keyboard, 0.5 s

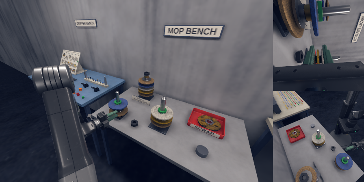R -142 522 598, 73 0 68, 0 -100 0, 21. Camera 633, 0 50 87, 100 0 0

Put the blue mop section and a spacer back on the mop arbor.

> a74 f4 w36 q2
